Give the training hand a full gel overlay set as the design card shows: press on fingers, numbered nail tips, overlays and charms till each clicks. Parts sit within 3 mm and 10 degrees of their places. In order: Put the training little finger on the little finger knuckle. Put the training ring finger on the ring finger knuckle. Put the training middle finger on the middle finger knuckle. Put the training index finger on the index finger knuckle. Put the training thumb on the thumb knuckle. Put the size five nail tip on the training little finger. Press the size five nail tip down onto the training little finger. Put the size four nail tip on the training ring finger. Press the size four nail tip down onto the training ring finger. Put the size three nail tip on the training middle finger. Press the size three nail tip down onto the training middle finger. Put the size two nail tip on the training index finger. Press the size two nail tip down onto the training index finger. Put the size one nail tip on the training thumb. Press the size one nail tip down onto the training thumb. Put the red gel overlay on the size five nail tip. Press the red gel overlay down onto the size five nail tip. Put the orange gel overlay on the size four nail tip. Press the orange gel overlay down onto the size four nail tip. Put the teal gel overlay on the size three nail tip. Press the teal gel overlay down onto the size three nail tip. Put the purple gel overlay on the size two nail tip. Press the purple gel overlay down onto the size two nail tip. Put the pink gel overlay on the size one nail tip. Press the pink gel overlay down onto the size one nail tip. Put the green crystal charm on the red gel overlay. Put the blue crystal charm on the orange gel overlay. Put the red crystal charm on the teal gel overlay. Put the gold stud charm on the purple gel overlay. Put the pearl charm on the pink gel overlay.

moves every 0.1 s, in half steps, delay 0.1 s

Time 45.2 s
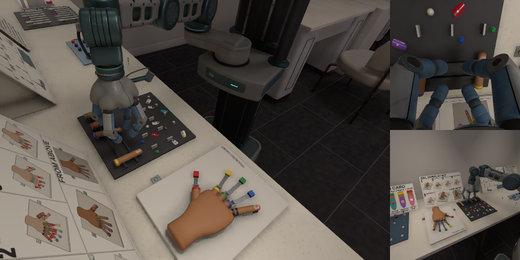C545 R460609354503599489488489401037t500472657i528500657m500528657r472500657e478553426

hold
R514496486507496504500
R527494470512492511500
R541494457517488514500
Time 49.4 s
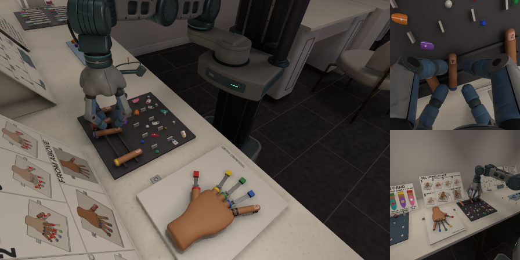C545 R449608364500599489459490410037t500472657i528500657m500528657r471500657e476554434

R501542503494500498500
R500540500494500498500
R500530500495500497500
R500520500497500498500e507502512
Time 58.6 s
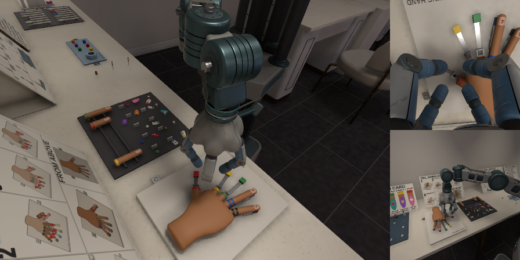C545 R515603325503600501478502403038t500471657i529500657m500529657r471500657e507543394

R358508525496484488500e422458530
R348506540494484487500e418452539
R345506555491484484500e416448547
R349506572488486485500e420452559
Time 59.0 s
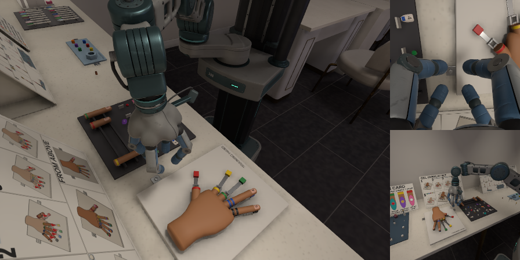C545 R486605331513599499489500401038t500471657i529500657m500529657r471500657e491534400

R358506590486486486500e427452569
R370504601482488488500e437450576
R388502606479490488500e449450579
R406500608478492493500e465454578
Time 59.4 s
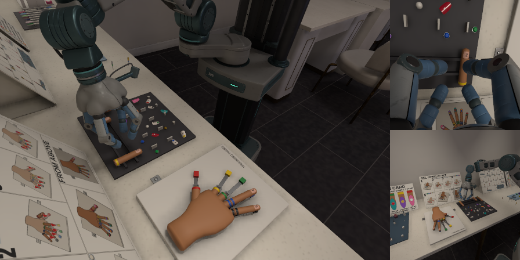C545 R457606350523597489498489401038t500471657i529500657m500529657r471500657e475524414

R422500599481500499500e484456567
R436500589491508506500e504458551
R448500578499512512500e518460534
R458500570506514513500e527466521
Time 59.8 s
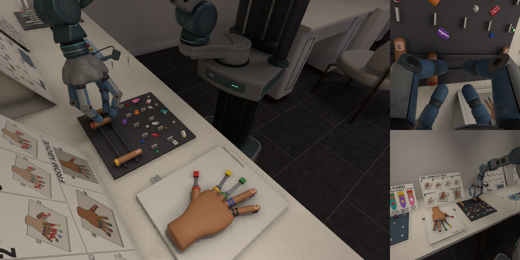C545 R442606370523595477497478403038t500471657i529500657m500529657r471500657e471515428

R467500564508516513500e530472513
R479502556509514511500e529478507
R487502544509510508500e524482504
R493502532508506506500e516490501
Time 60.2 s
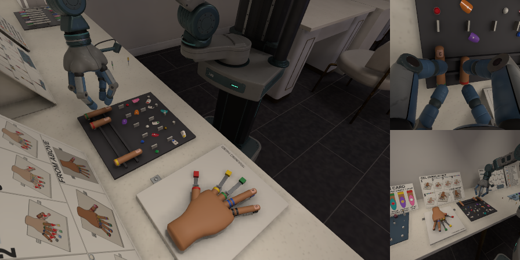C545 R435606383513597480489481402038t500471657i529500657m500529657r471500657e477508432

R497500515e508496498
R499500504
hold
hold
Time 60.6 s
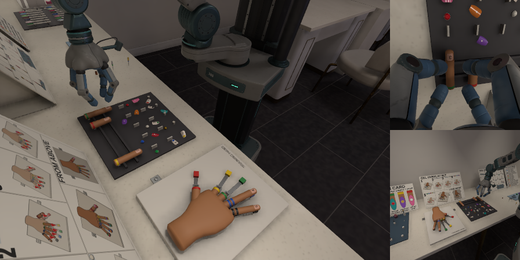C545 R435607386511598482487483402038t500471657i529500657m500529657r471500657e479507432

hold
R500520500
R500538500
R500548500
R500546500
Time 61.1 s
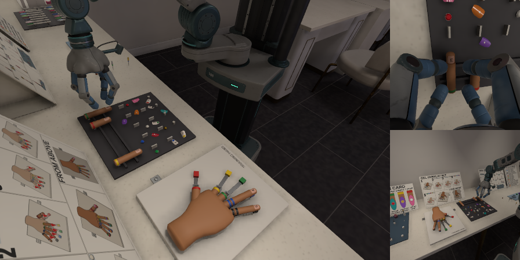C545 R435611386511598482487484402038t500471657i529500657m500529657r471500657e477508431

R500536500
R500524500
hold
hold
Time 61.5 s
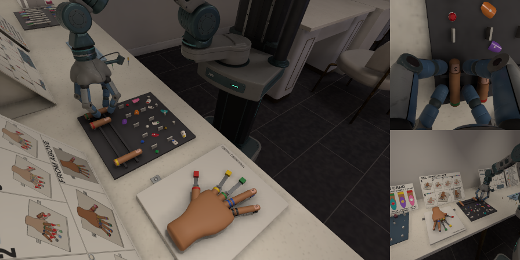C545 R434618386511598482487484402038t500471657i529500657m500529657r471500657e474511429

hold
R500500500
Rt500505500i494500500m500495500r505500500
Rt500511500i488500500m500489500r511500500
Rt500511500m500489500r511500500
